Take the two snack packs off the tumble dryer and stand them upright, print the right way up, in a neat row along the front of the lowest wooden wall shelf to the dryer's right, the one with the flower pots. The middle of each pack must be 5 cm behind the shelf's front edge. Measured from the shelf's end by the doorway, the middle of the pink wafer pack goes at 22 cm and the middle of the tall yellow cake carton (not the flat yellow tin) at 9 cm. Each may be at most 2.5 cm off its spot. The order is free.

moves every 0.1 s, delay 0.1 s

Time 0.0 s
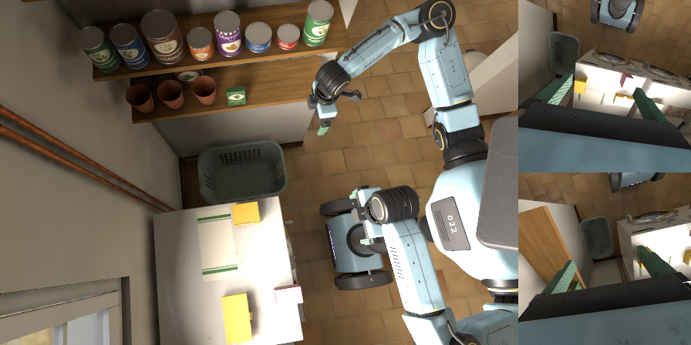C574 R548725364499600500513500401110e613664401 L566705277501600500514500401110e589661207

hold
R500501500
R500503500e500503500 Le501501501
R500506500e500506500 L500499500e501503501
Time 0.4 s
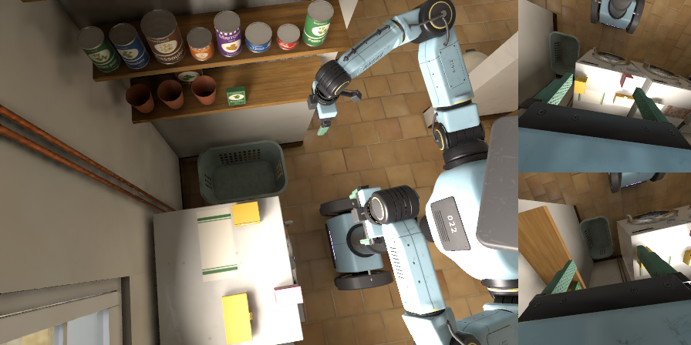C574 R548726364499600500513500401110e613664401 L566705277501600500514500401110e589661207

R500509500e500509500 Le502505502
R500511500e500512500 Le503507503
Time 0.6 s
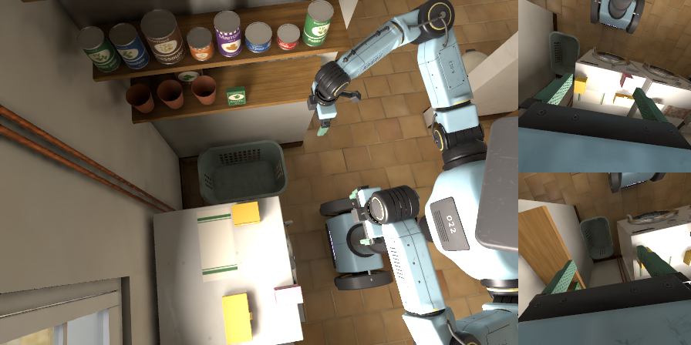C574 R548727364499600500513500401110e613665402 L566705277501600500514500401110e589662207

R500514500e500514500 Le503508503
R500515500e500516500 Le504509504
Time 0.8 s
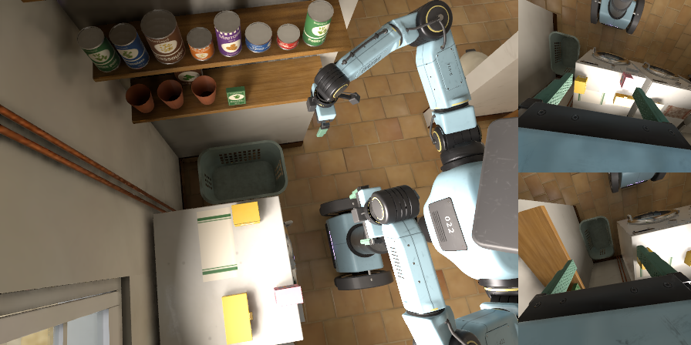C574 R548730364499600500513500401110e612669401 L566705277501600500514500401110e590664208

R500517500e500518500 Le504510504
R500519500e500519500 Le504511505
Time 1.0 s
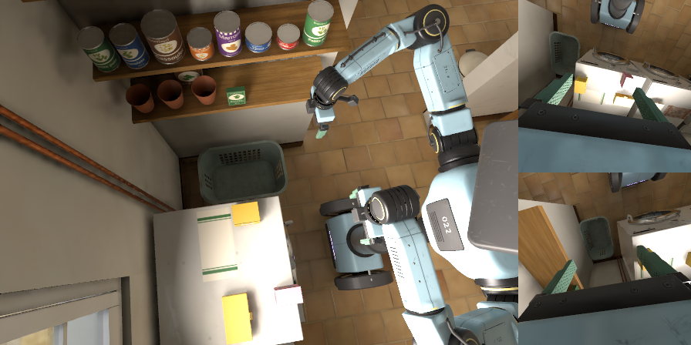C574 R548734364499600500513500401110e613673402 L566705277501600500514500401110e591667209

R500520500e500520500 Le505511505
R500521500e500521500 Le505512506
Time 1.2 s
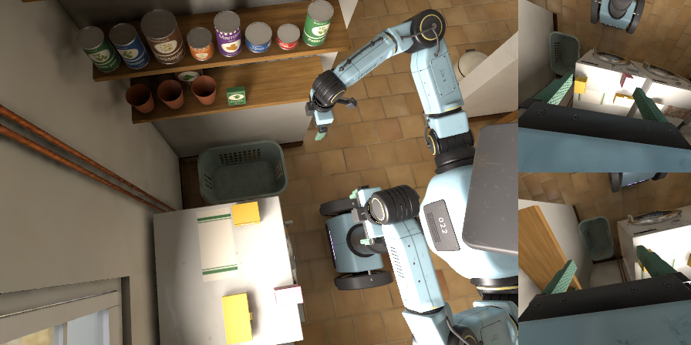C574 R548737364499600500513500401110e612675401 L566704277501600500514500401110e591668209

R500521500e500521500 Le505512507
R500521500e500520500 Le505513507
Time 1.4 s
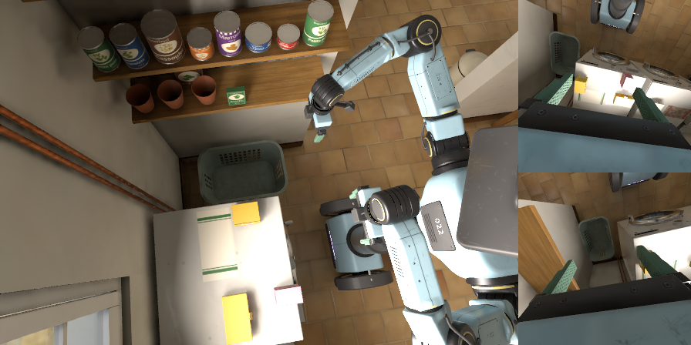C574 R548742364499600500513500401110e612680401 L566704277501600500514500401110e593670210

R500520500e500520500 L500500500e505513507
R500518500e500520500 Le505512507
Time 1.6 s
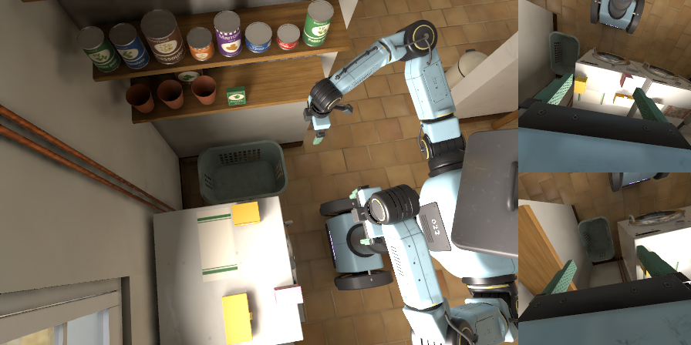C574 R548747364499600500513500401110e612685401 L566704277501600500514500401110e594673212

R500517500e500519500 L500501500e505511507
R500516500e500516500 Le505510507
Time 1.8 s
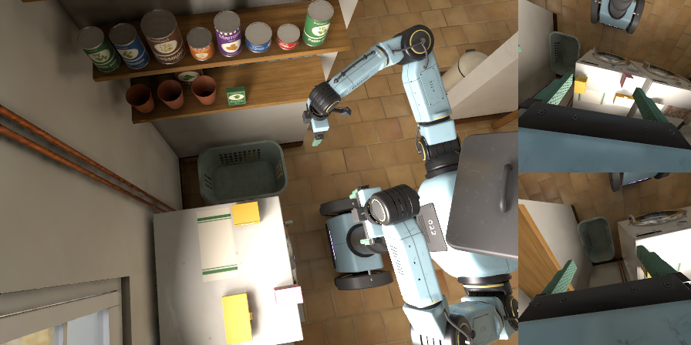C574 R548751364499600500514500401110e612689401 L566704277501600501514500401110e595676213

R500513500e500513500 L500501500e504508506
R500510500e500510500 Le503506505
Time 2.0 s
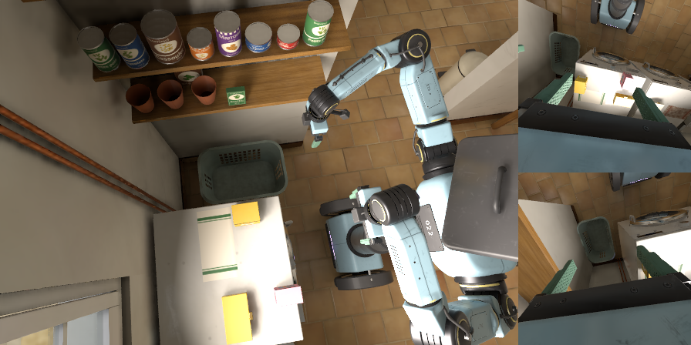C574 R548754364499600500513500401110e613693401 L566705277501600501514500401110e596678215

R500508500e500507500
R500506500e500505500
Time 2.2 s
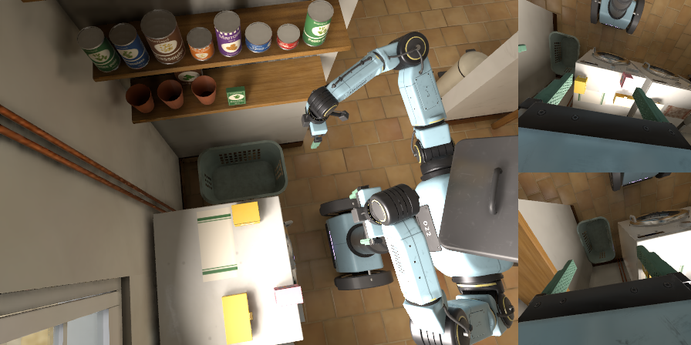C574 R548756364499600500513500401110e613695401 L566705277501600500514500401110e597680216

hold
hold
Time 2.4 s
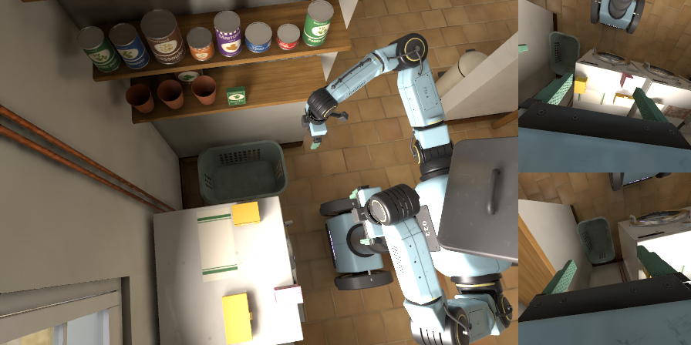C574 R548758364499600500513500401110e613696401 L566705277501600501514500401110e597680216

hold
R501503500498501503500
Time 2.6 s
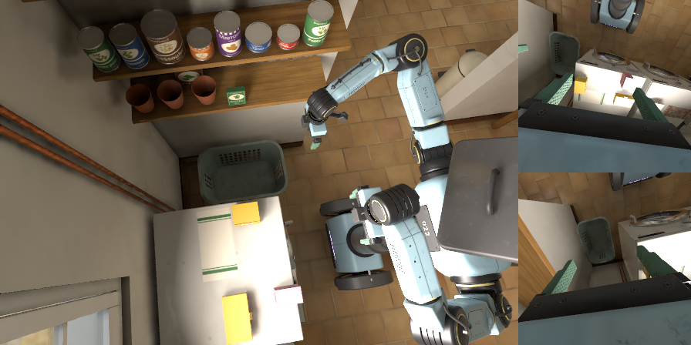C574 R548758364499600500513500401110e613696401 L566705277501600501514500401110e597680216

R501508500495502507500
R502514500491503511500
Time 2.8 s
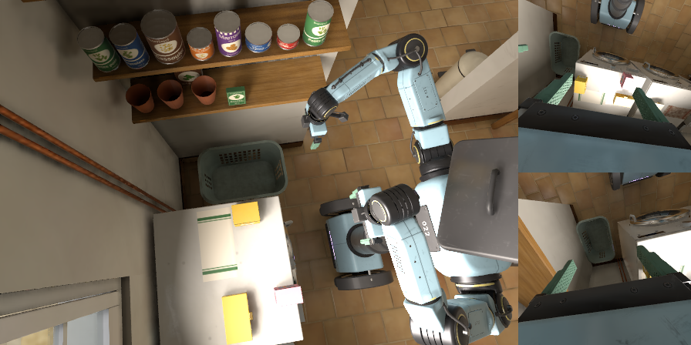C574 R548758363498600499513499401110e614697402 L566705277501600501514500401110e597680216

R504519499487503514500
R504521495486503513500
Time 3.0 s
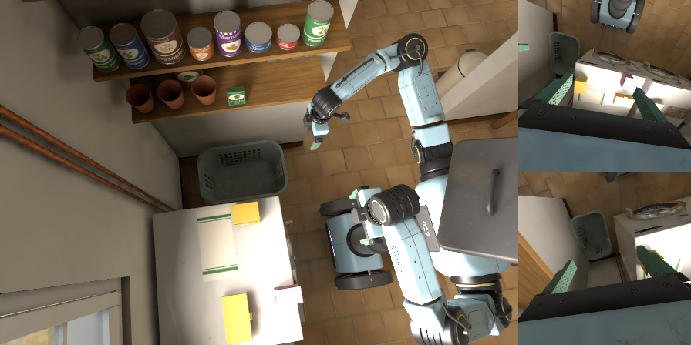C574 R549761364490599493511494401110e618704407 L566705277501600501514500401110e597680216

R504523490487502511500
R504532482487502509500e513594503
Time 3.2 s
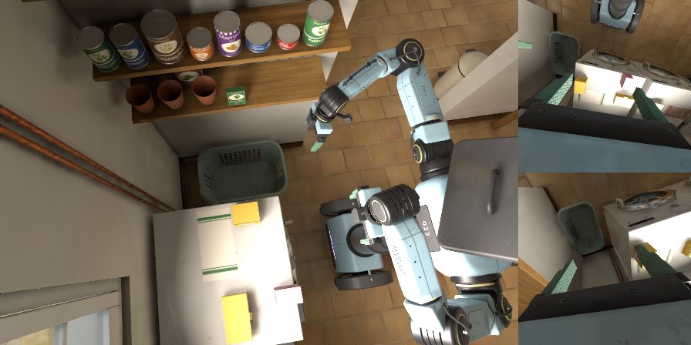C574 R550767362477595481510483402110e625731414 L566705277501600500514500401110e597680216

R505541475486501508500e515581493
R504547472491500504500e510546493
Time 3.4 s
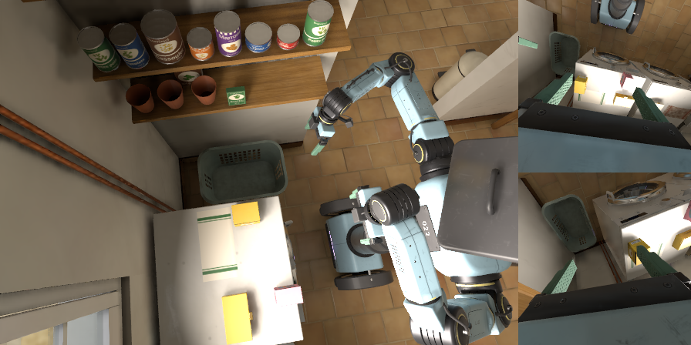C574 R550775358470591471510473404110e628749413 L566705277501600501514500401110e597680216

R501547468496500502500e499518495
R498544468500500501500e488516492
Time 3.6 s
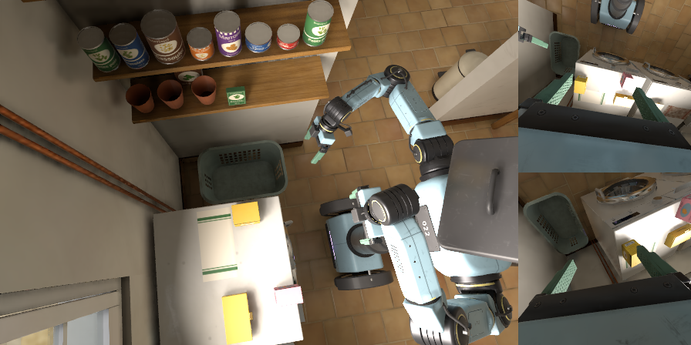C574 R551785351468589466511468406110e628754412 L566705277501600500514500401110e597680216

R496541469504499500500e480530485
R492538465507499501500e472544473
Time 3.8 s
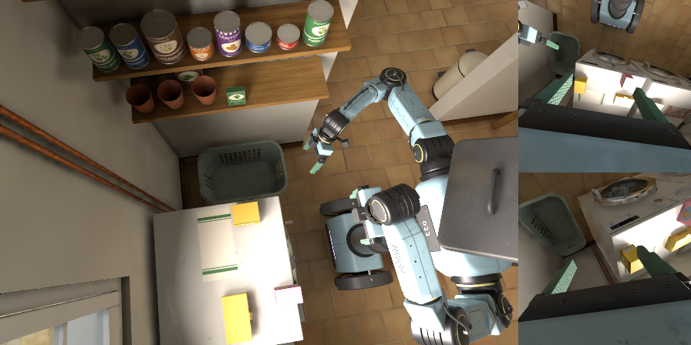C574 R551793346467588467511469406110e626756411 L566705277501600500514500401110e597680216

R489536457509498502500
R490528449509498505500
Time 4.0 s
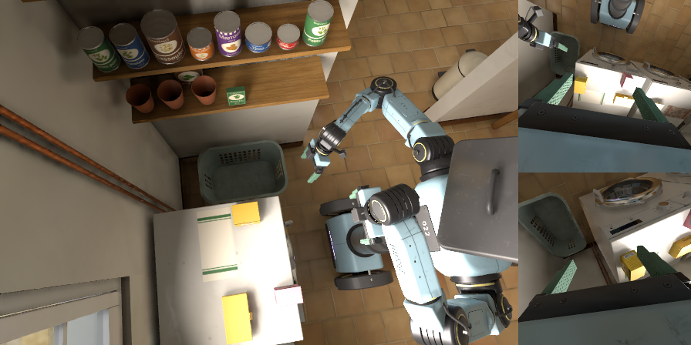C574 R549801339467590471512473404110e620766405 L566705277501600500514500401110e597680216

R492518444508497507500
R494509441506497509500
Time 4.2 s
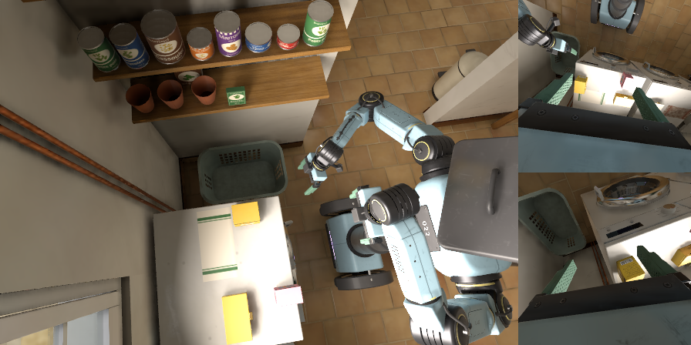C574 R547808327465591477514481403110e613776395 L566705277501600500514500401110e597680216

R496504440505497510500
R498501439503497510500
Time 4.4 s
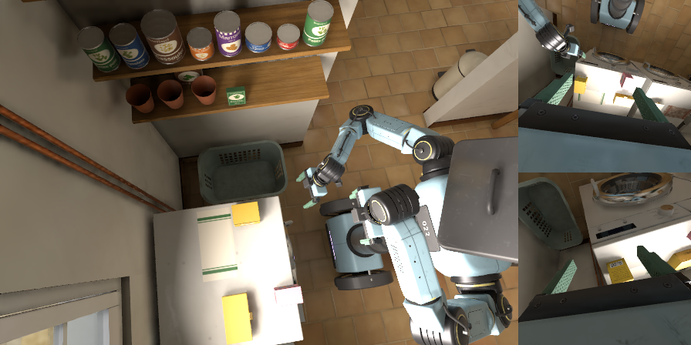C574 R545810314460590480518487403110e606784385 L566705277501600500514500401110e597680216

R500499438502497510500
R501497439501497510500
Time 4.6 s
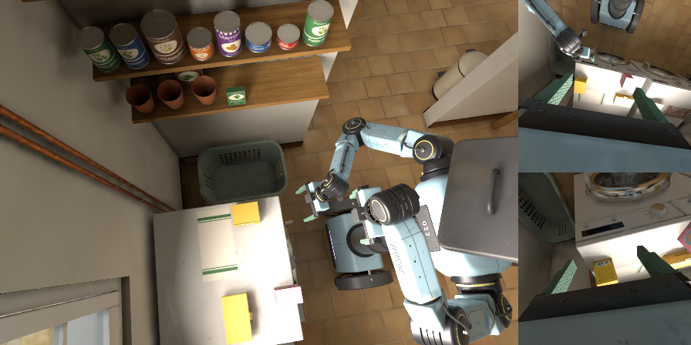C574 R544811297453586482522492403110e599791368 L566705277501600500514500401110e597680216

R502495438500497510500
R503495438499497510500
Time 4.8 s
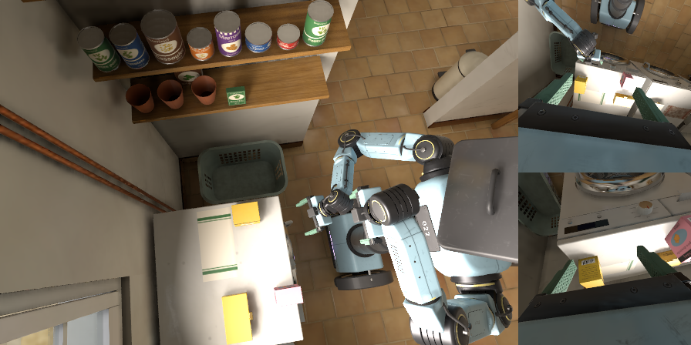C574 R544810287448584482524494403110e597793362 L566705277501600500514500401110e597680216

R503494437499497510500e491504451
R503494437498497511500e492501451
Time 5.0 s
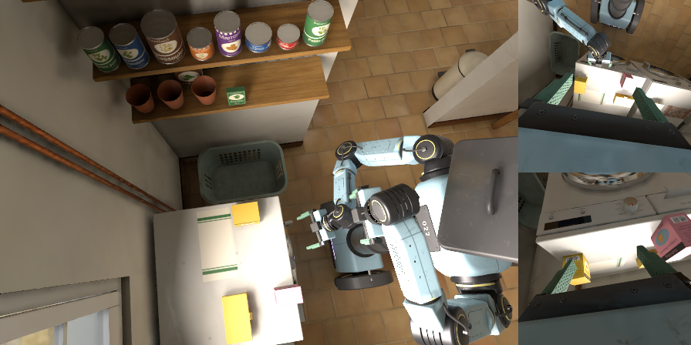C574 R545809274442579481526496404110e595795350 L566705277501600500514500401110e597680216

R503493438498497511500e495499452
R504493438498497510500e498497452
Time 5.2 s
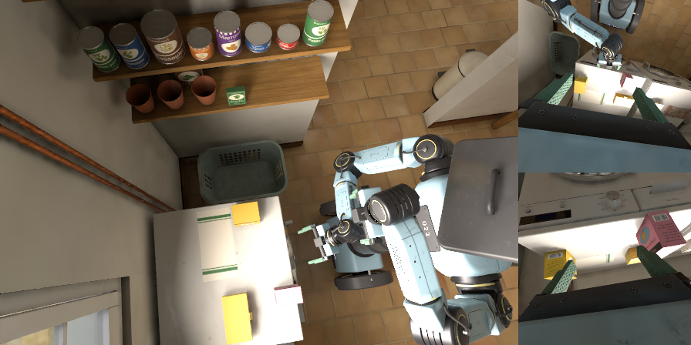C574 R545807256435573478529498404110e592795334 L566705277501600500514500401110e597680216

R504493438497497510500e501494452
R504494444497497510500e503493458
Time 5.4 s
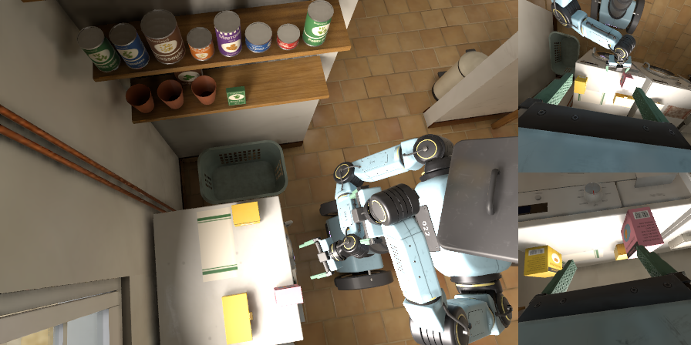C574 R546806246431569477531499405110e592794328 L566705277501600500514500401110e597680216

R504495452498497509500e503493464
R503496466498498506500e503494474
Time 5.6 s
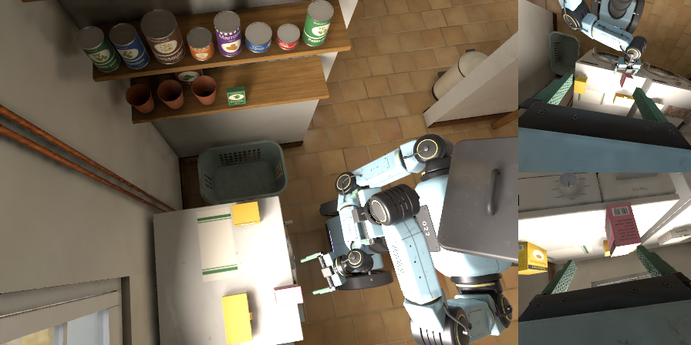C574 R547804233427563474533499406110e593792318 L566705277501600500514500401110e597680216

R501498479499499503500
R500500491499499501500
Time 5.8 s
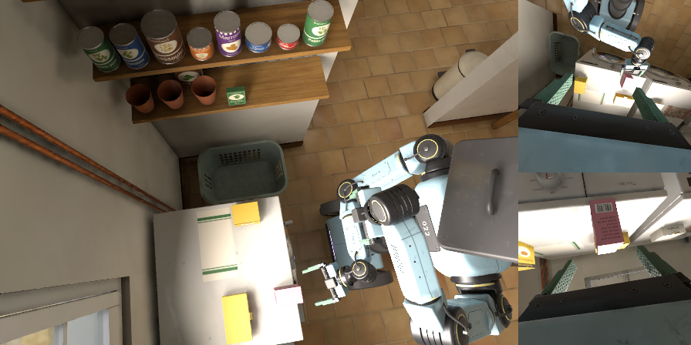C574 R547803225424559472534500406110e593791312 L566705277501600500514500401110e597680216

hold
R500501501500500500500
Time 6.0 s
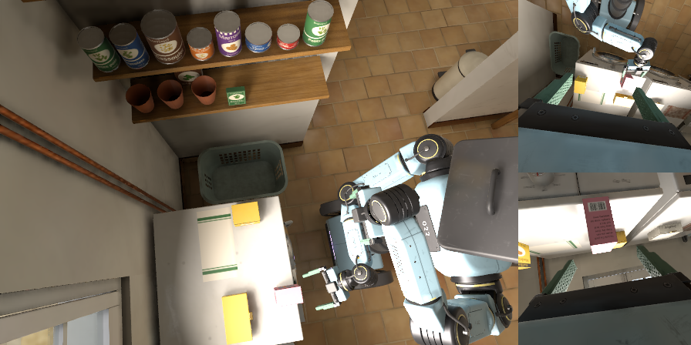C574 R547803222423557472535500406110e594790310 L566705277501600500514500401110e597680216

hold
R499501500
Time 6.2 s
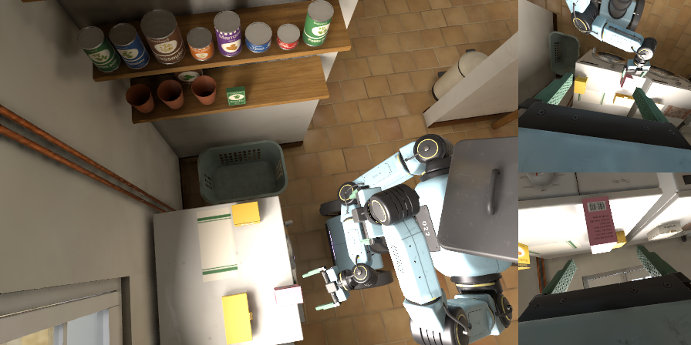C574 R547803222423557472535500406110e594790310 L566705277501600500514500401110e597680216

R497505500
R493510499
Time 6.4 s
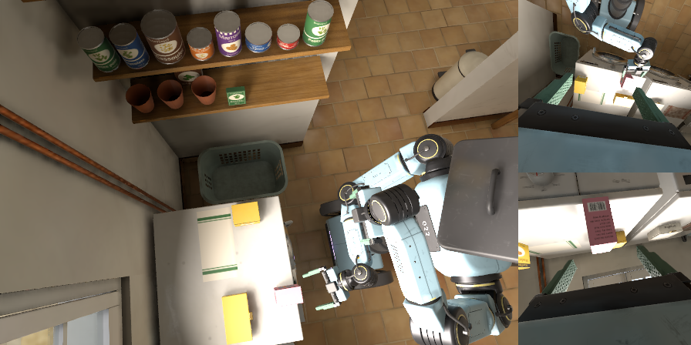C574 R547804222423557472535500406110e594790310 L566705277501600501514500401110e597680216

R486519497
R480527495500501500500
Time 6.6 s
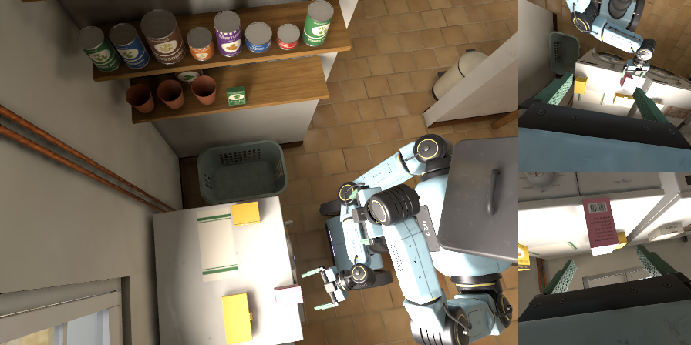C574 R545806222423557472535500406110e594790310 L566705277501600500514500401110e597680216

R474530493
R470528491
